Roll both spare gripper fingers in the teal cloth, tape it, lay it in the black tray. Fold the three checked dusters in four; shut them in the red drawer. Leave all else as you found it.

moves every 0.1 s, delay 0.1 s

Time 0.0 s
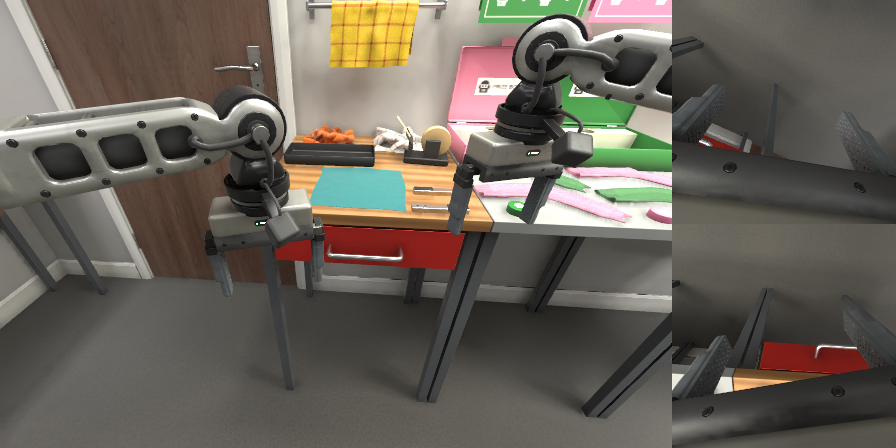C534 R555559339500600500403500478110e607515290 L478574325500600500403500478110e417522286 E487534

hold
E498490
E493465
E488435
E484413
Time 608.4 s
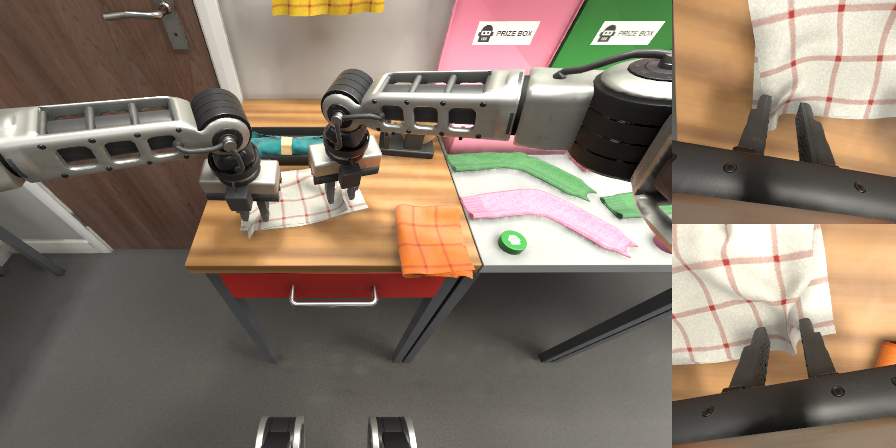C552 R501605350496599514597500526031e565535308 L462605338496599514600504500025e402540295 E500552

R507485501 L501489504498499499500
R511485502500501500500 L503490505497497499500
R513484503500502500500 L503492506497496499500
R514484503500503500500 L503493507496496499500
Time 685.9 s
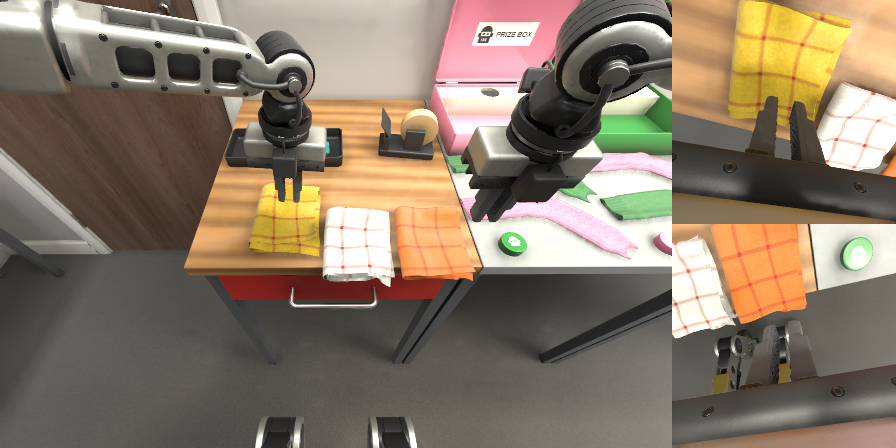C552 R549576315500600509600500501011e611503277 L479594339491600500600509501014e423519306 E500552

L492511496500500497540
L489513494500500496525
L490513494500500496500
L492513495500500496500
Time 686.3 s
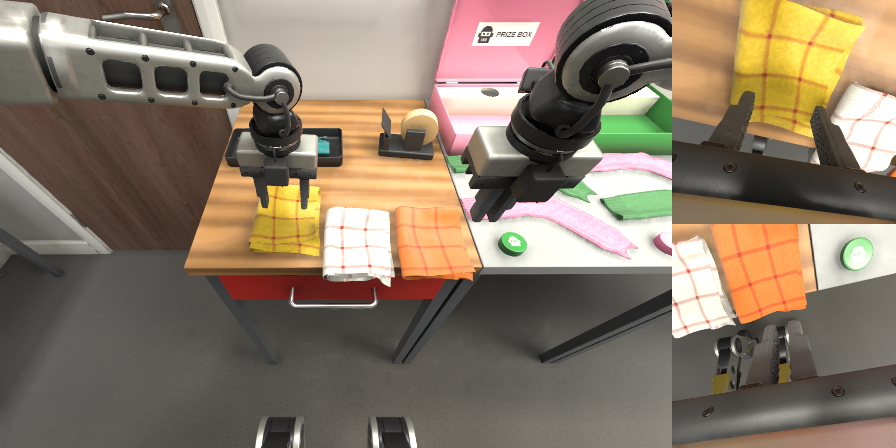C552 R549576315500600509600500501011e611503277 L476597337495600500600505501056e418521304 E500552

L493512496500500497500
L496511496500500498500
L499511497
L502511498
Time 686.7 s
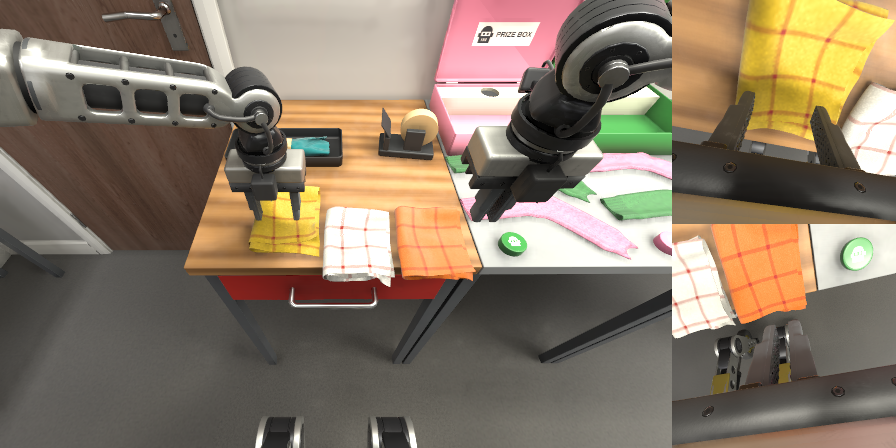C552 R549576315500600509600500501011e611503277 L473603335500600500600500501056e413524303 E500552

L503510498
L504508499
L505506500
L505505500
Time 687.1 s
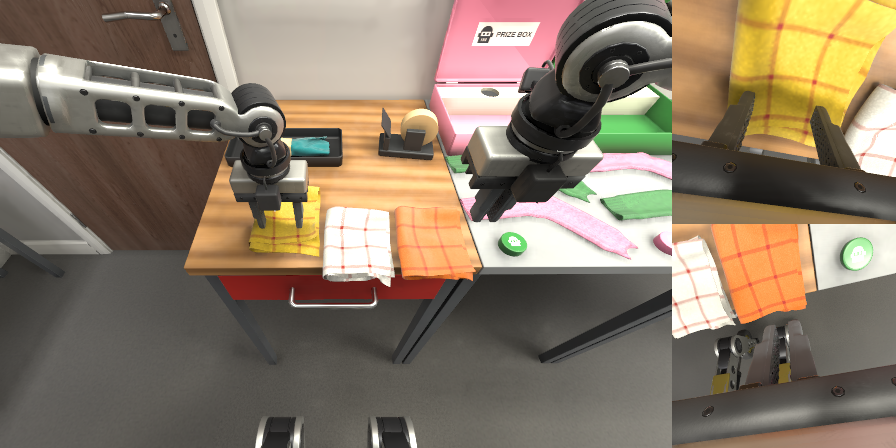C552 R549576315500600509600500501011e611503277 L474607335500600500600500501056e415526303 E500552

L506505499
L506505499
L506504500
L503503500
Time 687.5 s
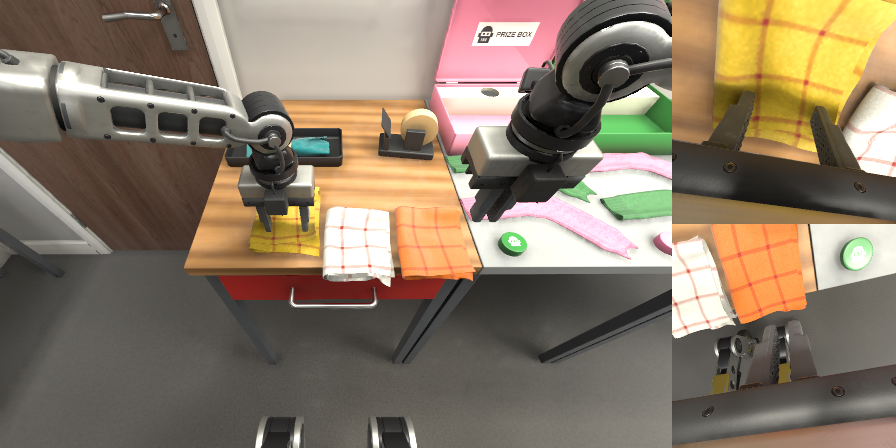C552 R549576315500600509600500501011e610503277 L477609334500600500600500501056e417528304 E500552

L501501500
hold
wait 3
L500501500
hold
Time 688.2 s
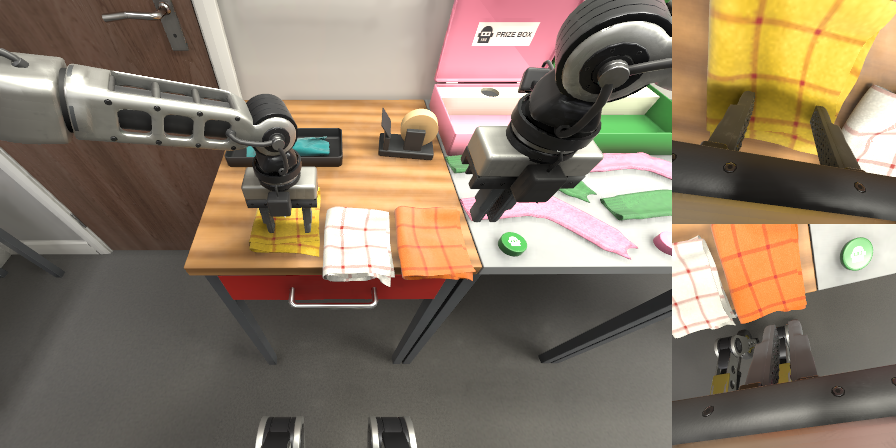C552 R549576315500600509600500501011e610503277 L477610334500600500600500501056e418528304 E500552

L500502500
hold
hold
L500501500
L500502500
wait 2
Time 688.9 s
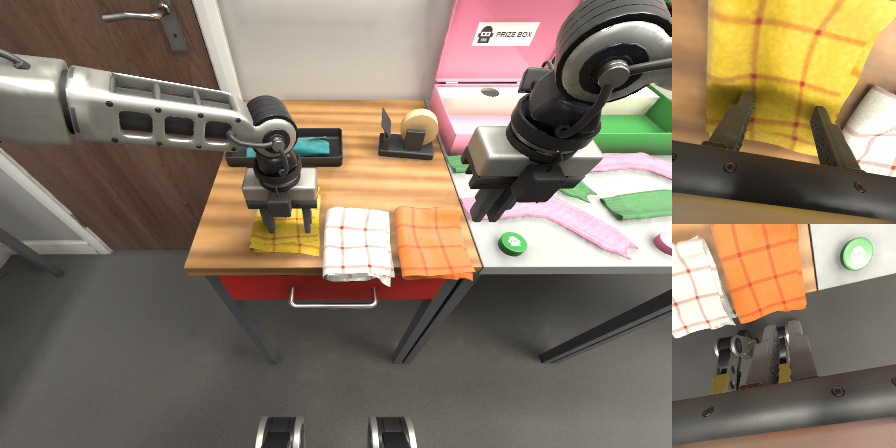C552 R549576315500600509600500501011e611503278 L477610335500600500600500501056e418528304 E500552

L500502499
L499502495
L499502490
L498502487
L498502487
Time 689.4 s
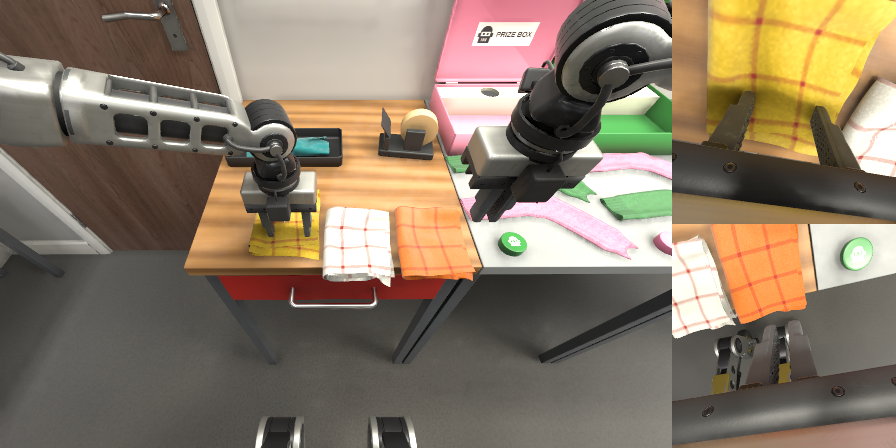C552 R549576315500600509600500501011e610503277 L477610332500600500600500501056e417528304 E500552

L498502487
L498502486
L498502487
L497502487
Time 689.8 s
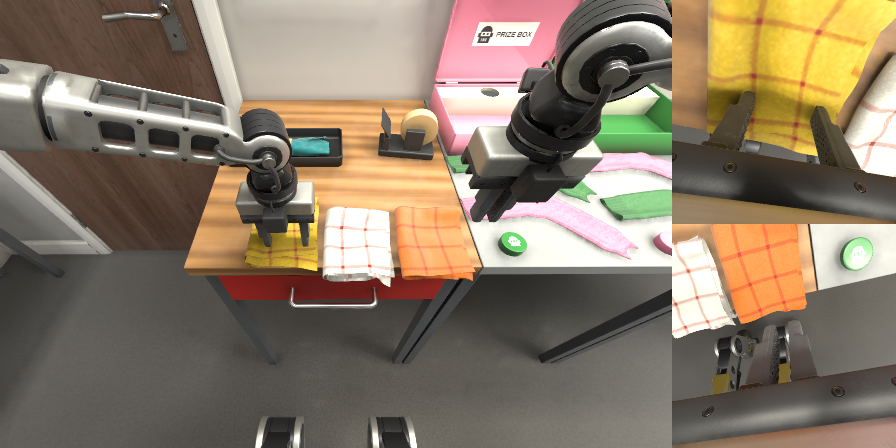C552 R549576315500600509600500501011e610503278 L477610326500600500600500501056e414528303 E500552

L497502487
L498502486
L498503487
L498503488
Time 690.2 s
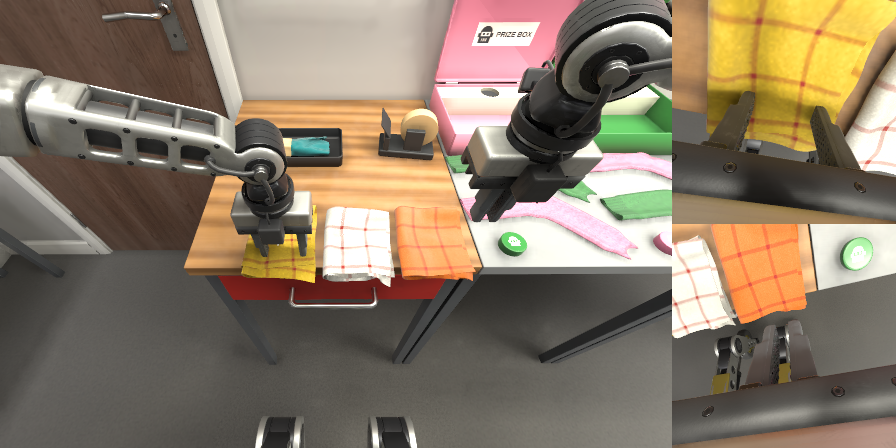C552 R549576315500600509600500501011e610503277 L476610321500600500600500501056e412527302 E500552

L498502491
hold
hold
hold
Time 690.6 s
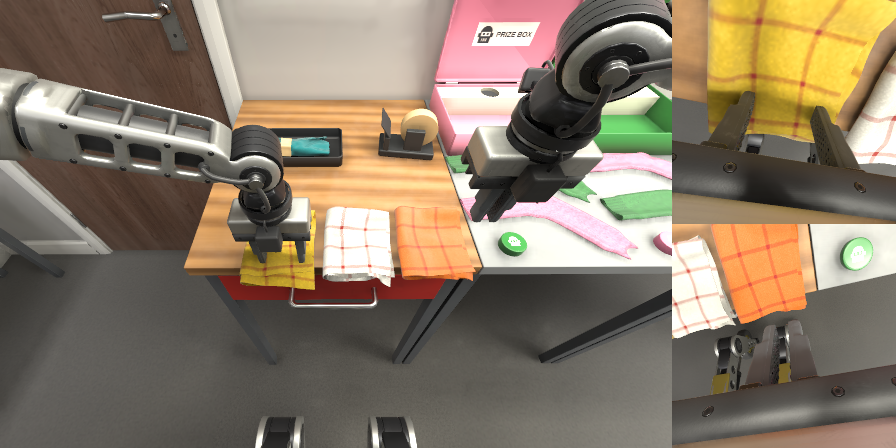C552 R549576315500600509600500501011e610503278 L476610319500600500600500501056e411527302 E500552

hold
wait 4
L499502498
L499503496
L499502495
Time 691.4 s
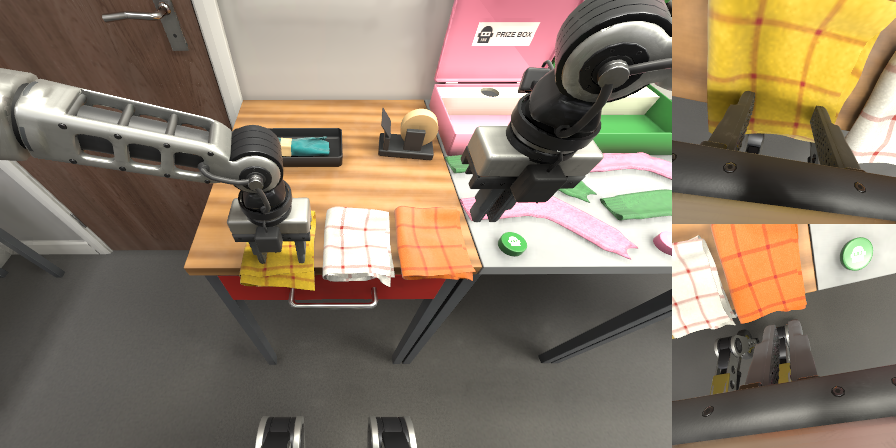C552 R549576315500600509600500501011e610503277 L476610318500600500600500501056e411527302 E500552

L499502495499501501500
hold
hold
hold
L500494499
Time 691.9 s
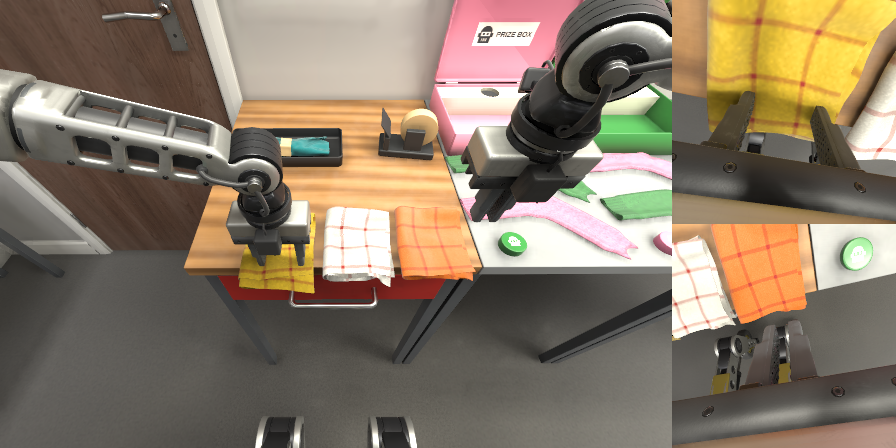C552 R549576315500600509600500501011e610503277 L475610317500600500600500500056e411527302 E500552

L500488498
L499484499
L496484499501501500500
L491485499504506501500
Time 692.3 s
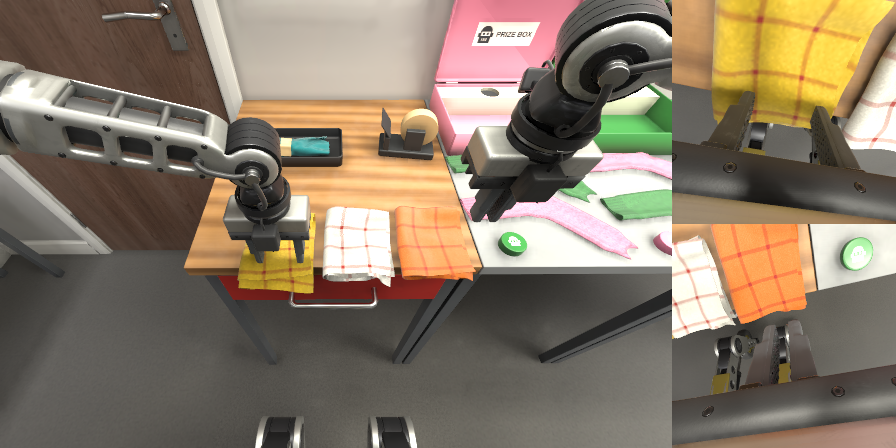C552 R549576315500600509600500501011e610503277 L475605317500600500600500500056e409524301 E500552

L485486499506512502500
L481487500507515502500
L480488500507515501500
L479488500508515501500
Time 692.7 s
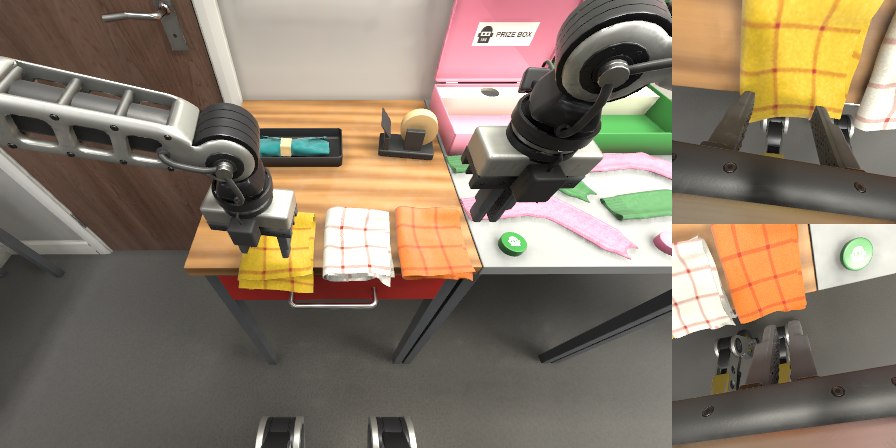C552 R549576315500600509600500501011e610503277 L470600316498600508599503485056e404520297 E500552

L479488500508515501500
L479488499507515502500
L480487500507515502500
L480487500508515502500e478492477
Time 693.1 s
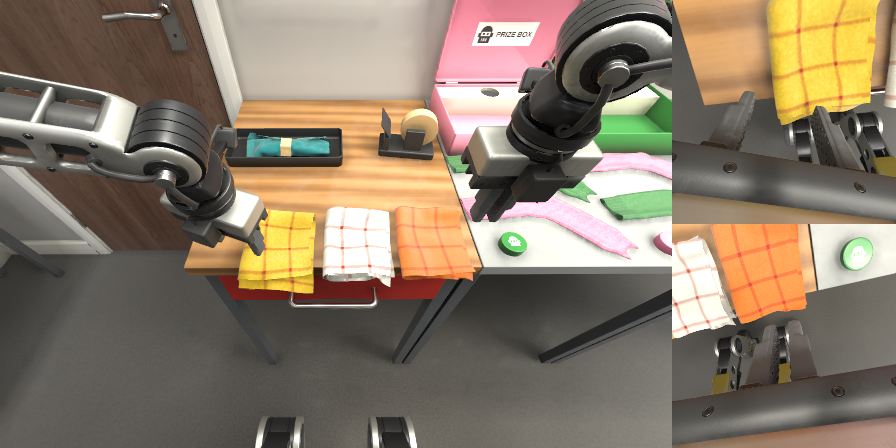C552 R549576315500600509600500501011e611503277 L460595316500598519593507464056e394517290 E500552

L480488499508515501500
L480488499507515501500
L481488499507514502500
L489492500504509501500
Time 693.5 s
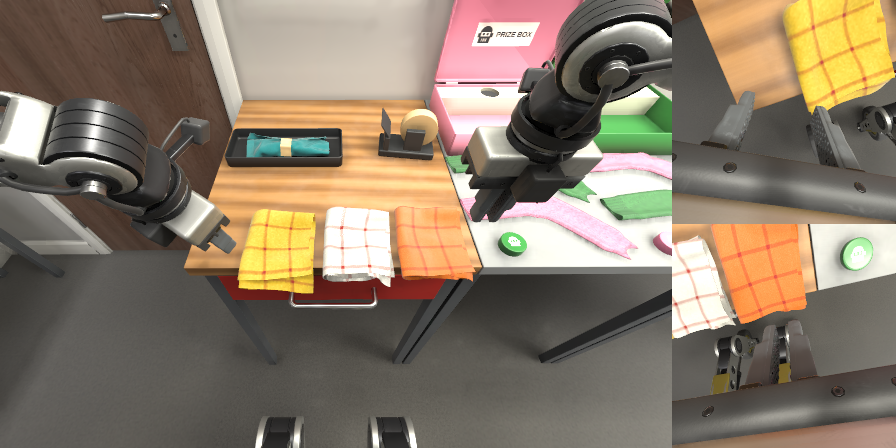C552 R549577315500600509600500501011e611503277 L452589316504595530582514445056e384516278 E500552

hold
L500500501500500500500
hold
hold
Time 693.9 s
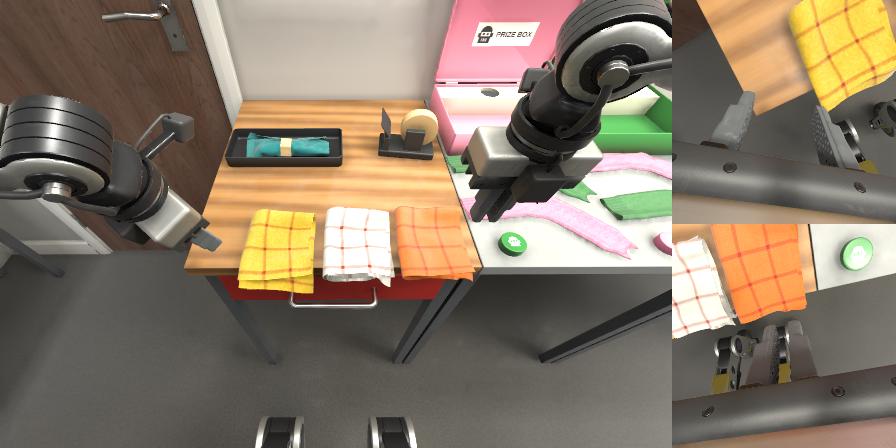C552 R549577315500600509600500501011e610503277 L449587316506594533577517439056e381516273 E500552

hold
hold
B494500500
B482500500
B469500500
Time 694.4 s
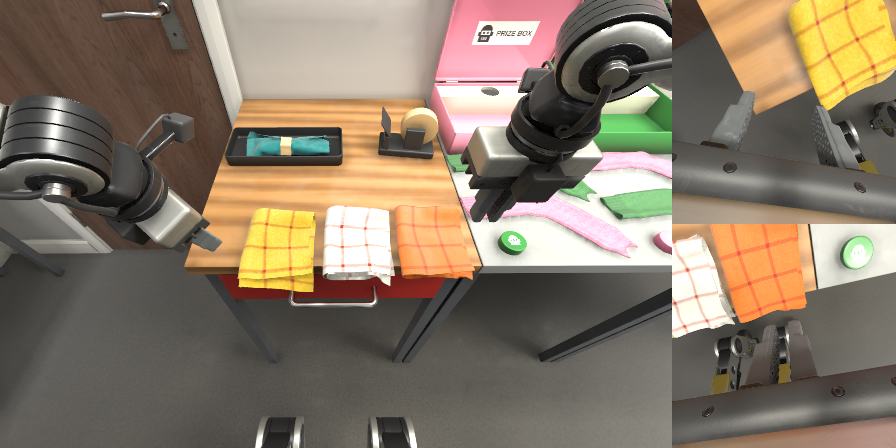C552 R549577314500600509600500501011e610503278 L449587316505594533578517439056e381516273 E500552

B458500500
B450500500
B443500500
B438500500
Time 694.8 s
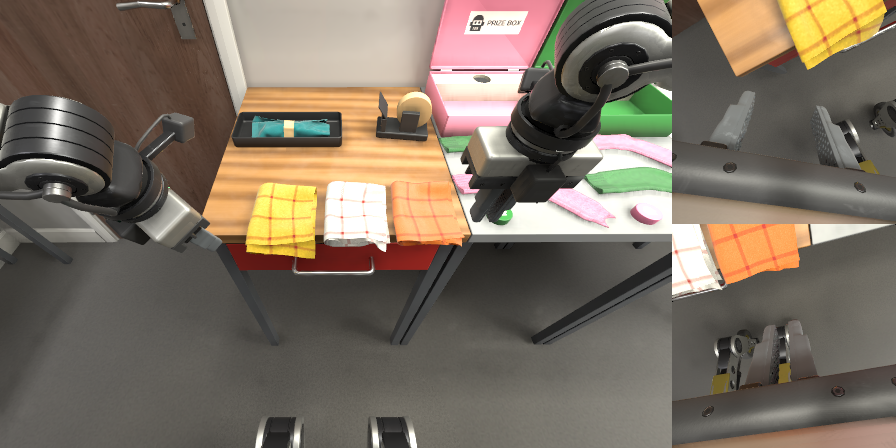C552 R549577315500600509600500501011e610503280 L449587316505594533578517439056e381516276 E500552

B435500501
B436500501
B440500500
B446500500
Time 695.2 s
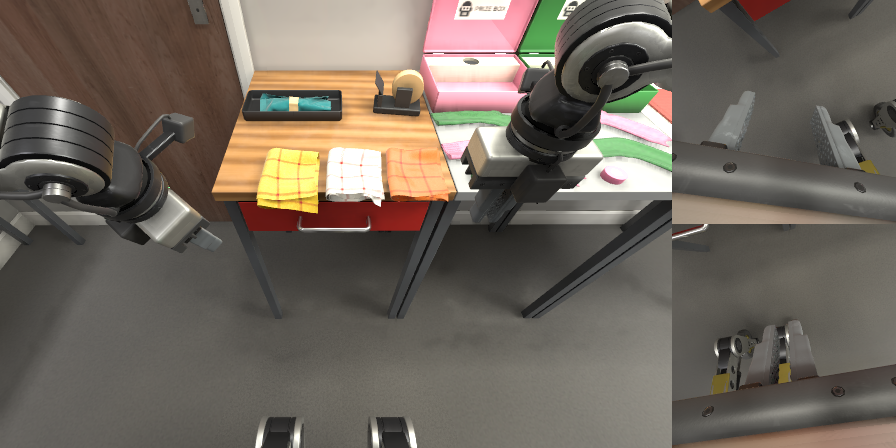C552 R549576315500600509600500501011e611503281 L449587316505594534578517439056e381516277 E500552

B453500500
B462500500
B474500500
B486500500
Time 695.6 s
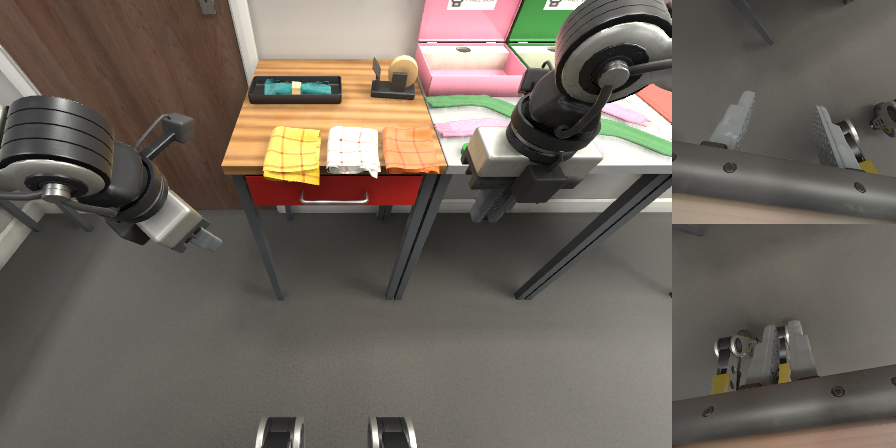C552 R549576315500600509600500501011e611503279 L449587316505594534578517439056e381516275 E500552

hold
hold
hold
hold
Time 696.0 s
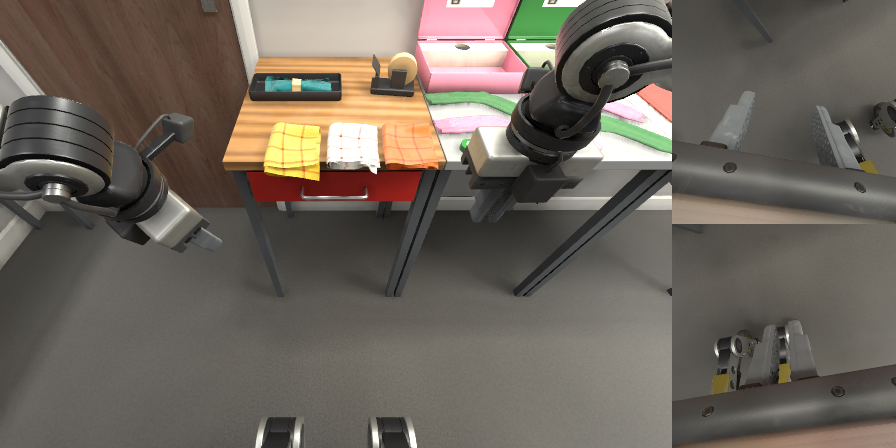C552 R549577315500600509600500501011e611503277 L449587316505594533578517439056e381516273 E500552

hold
hold
R500505500e500505500 L500505500e500505500
R500512500e500512500 L500512500e500512500
R500520500e500519500 L500520500e500519500
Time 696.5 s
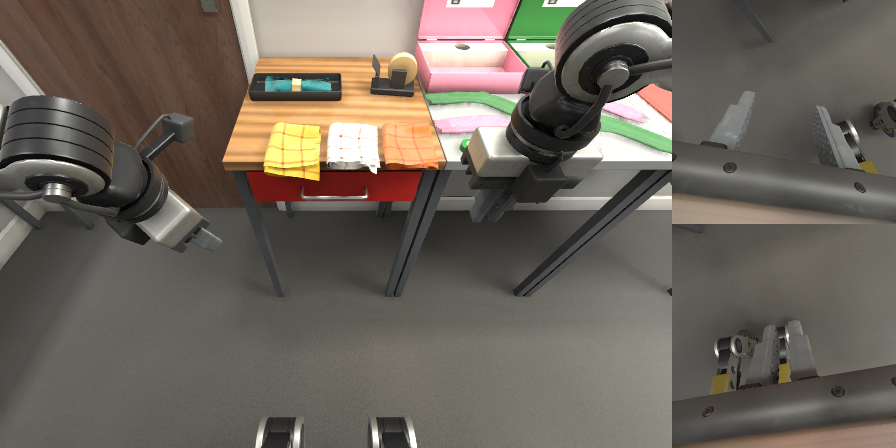C552 R549577315500600509600500501011e610503278 L449587316505594534578517439056e381516273 E500552

R500525500e500523501 L500525500e500523501
R500525500e500523501 L500525500e500523501
R500522500e500521500 L500522500e500521500
R500522500e500521500 L500522500e500522500
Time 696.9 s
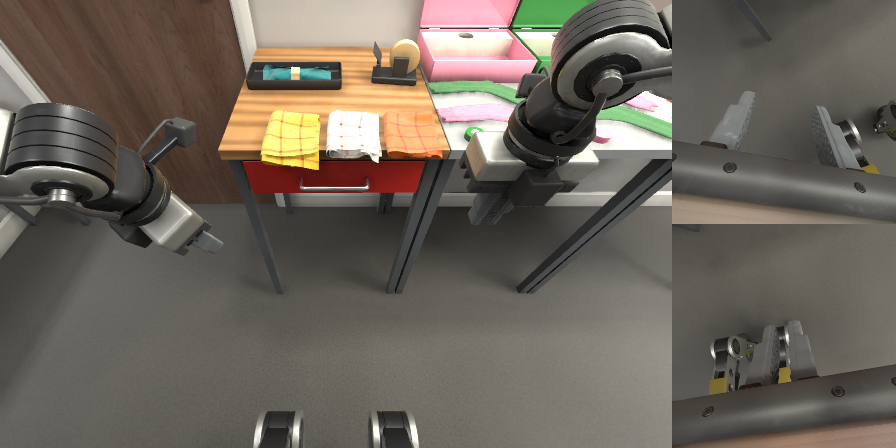C552 R549578315500600509600500501011e610505278 L449589316505594533578517439056e381518274 E500552

R500521500e500521500 L500521500e500521500
R500516500e500519499 L500516500e500519499
R500508500e501513498 L500508500e499512498
hold
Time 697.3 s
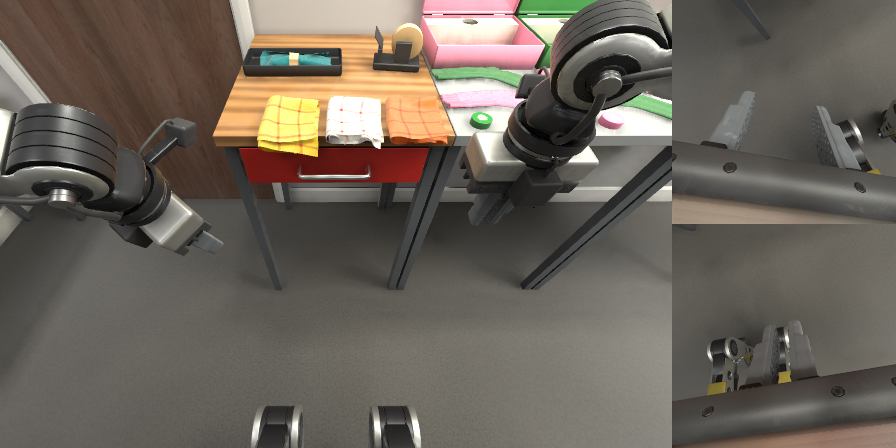C552 R548577314500600509600500501011e610504277 L449588316505594533578517439056e381517273 E500552

hold
hold
hold
R495505507503493499523 L501498506502503502500
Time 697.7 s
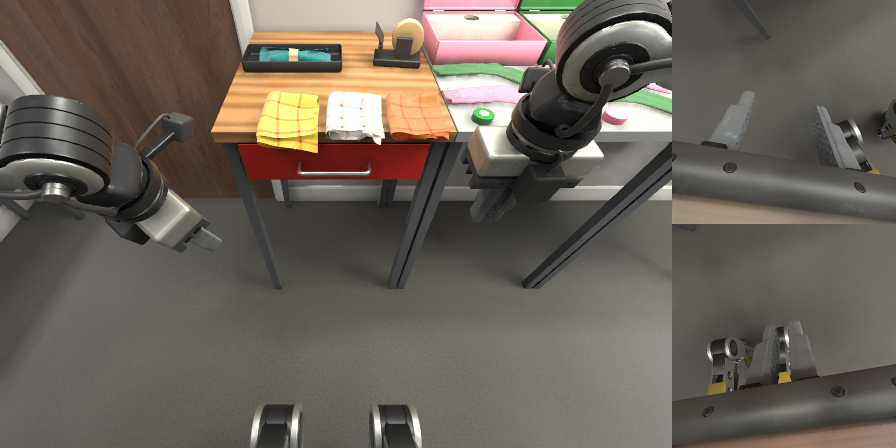C552 R549576315500600509600500501011e611503277 L449587316505594533578517439056e381516273 E500552

R490509514506487497500 L501494511504506503500
R488511517508484496500 L502492514504507504500
R487510516508484497500 L502492513504507504500
R488510516508484497500 L502493513505508504500
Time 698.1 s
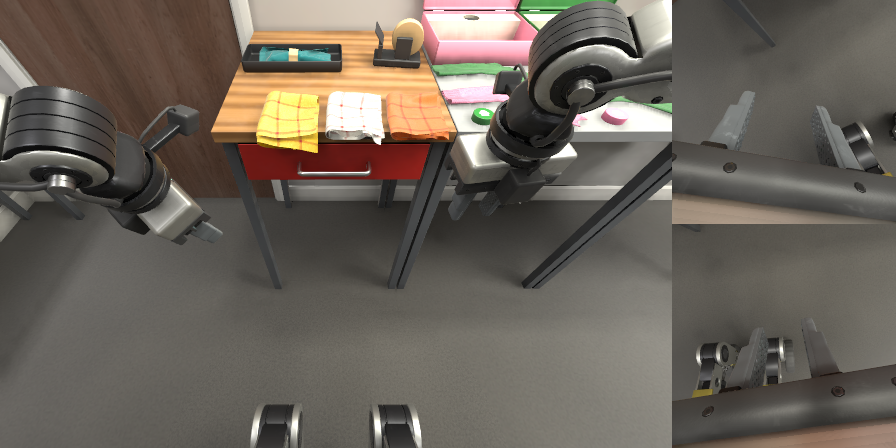C552 R545580319502599517599496516034e607503282 L449585320504593537572523435056e382515275 E500552

R488510516508484496500 L501493513505508503500
R487510516508484497500 L502493513504507503500
R487510516507484497500e488501511 L502492513504507504500
R487511516507484497500e487501511 L502492513505507504500
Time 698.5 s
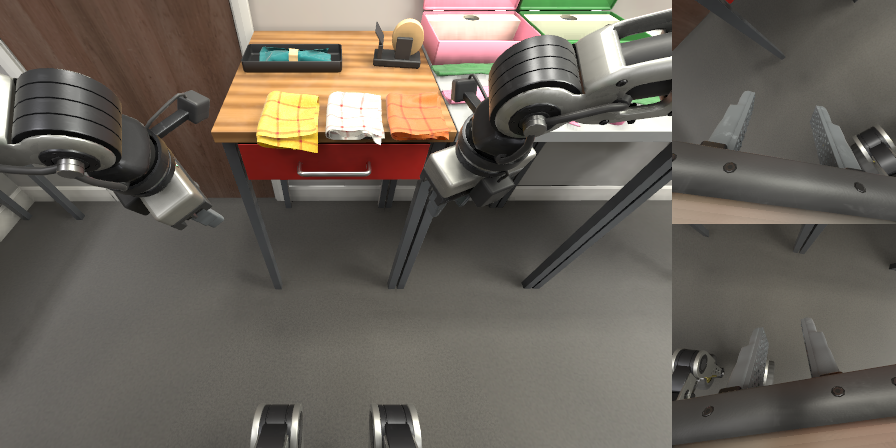C552 R539584327500596529590487541034e601505289 L450581326504590543562532428056e384513277 E500552

R487510517508484497500 L502492513505507504500
R487509516508484497500 L502493513504507504500
R487510516508485497500 L502493514504507504500
R486510516508485497500 L502493514505507503500
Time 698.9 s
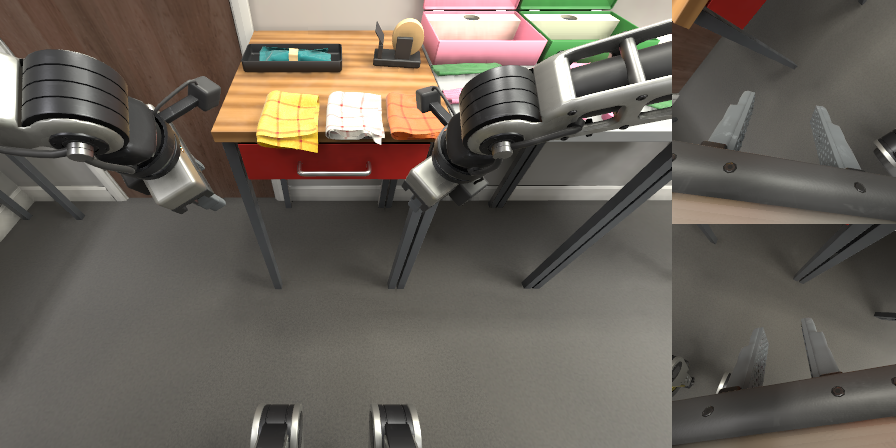C552 R534588334498592538579478558034e597506292 L451578331503588548553539425056e385512278 E500552

R485510517508484496500 L502493514505507503500e505494503
R484510519508485493500 L503493515505507505500
R483511521508488491500 L504493517505507507500
R481511522508489490500 L504495519505507507500
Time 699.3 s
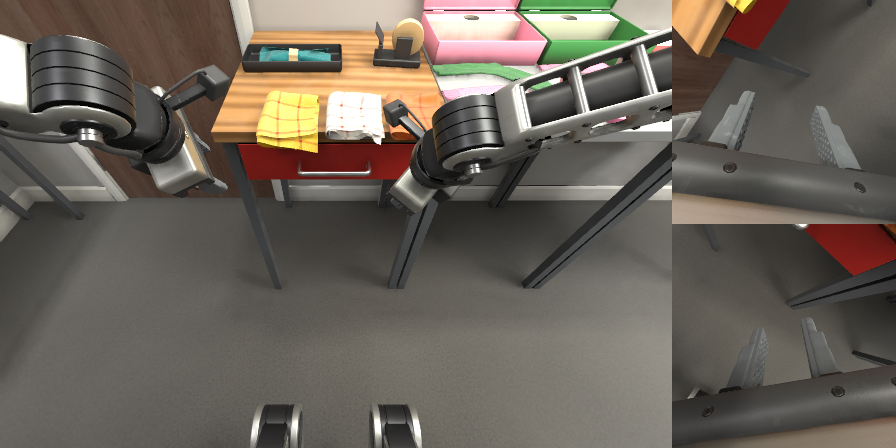C552 R527593341494588548562465571034e591509297 L452575338503584554542548423056e387510280 E500552

R480511522508488489500 L504495519505507507500
R480511522508488489500e473516514 L504495519505507507500
R480511522508489490500 L504494519505507507500
R480512522508489490500 L505494519505508507500
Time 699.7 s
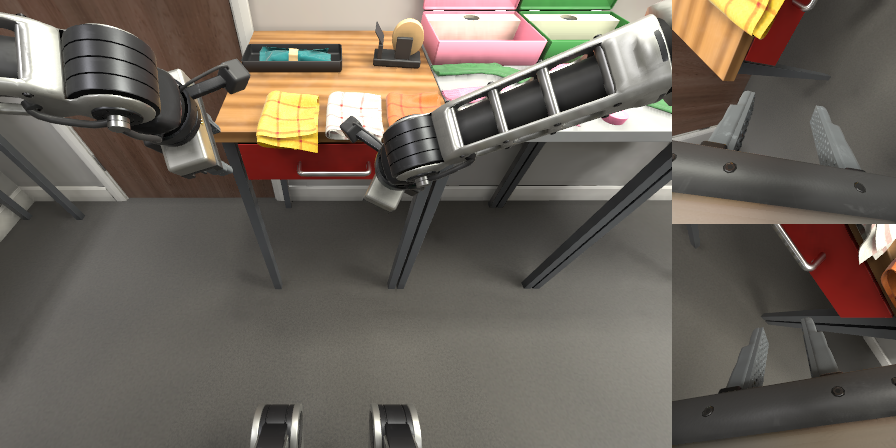C552 R519598351499582557541448575034e578513304 L454573346500580560528557423056e391508284 E500552

R480511522509488489500 L505494519505507507500
R480511522509488490500 L504494519505507506500
R480511522508489490500 L505494519505507506500
R479511522508489489500 L505494519506507507500
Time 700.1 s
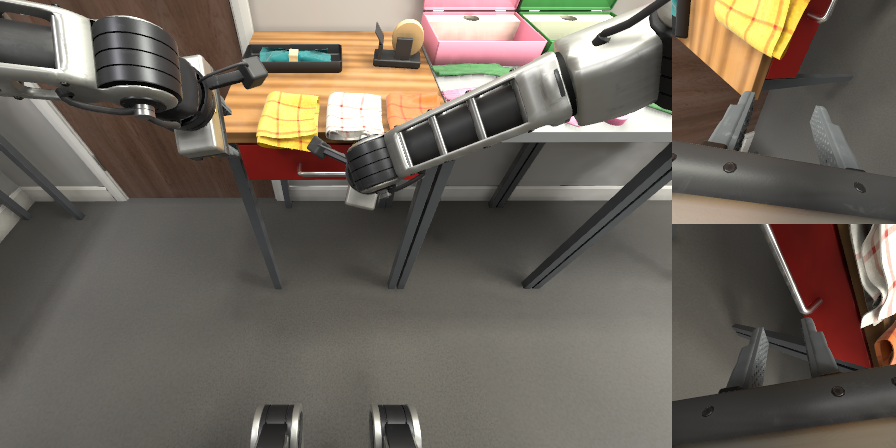C552 R509604362500573568516433572034e562521308 L456570355500575566512566426056e395507288 E500552

R480510520508489490500 L504495518505507507500
R488506512505493494500 L502497510503504504500
hold
L501499500
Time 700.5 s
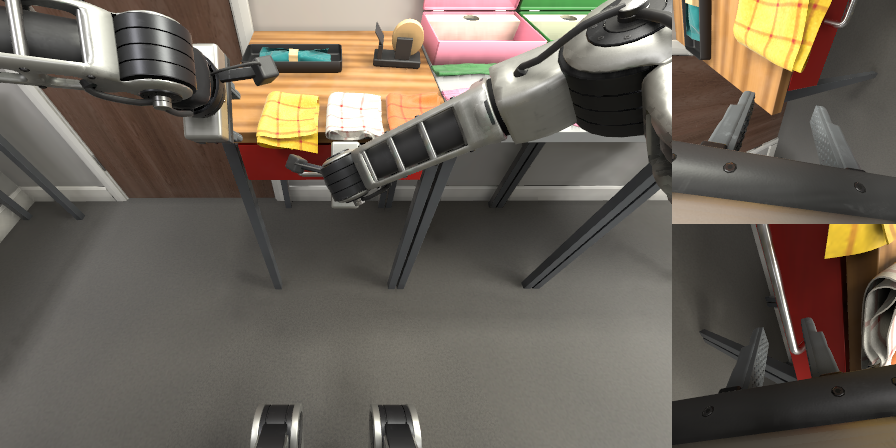C552 R503607368500567574500426567034e555524309 L457569361499571570501570429056e398506290 E500552

hold
hold
hold
R500504505
R500509510e503516500 Le501500500
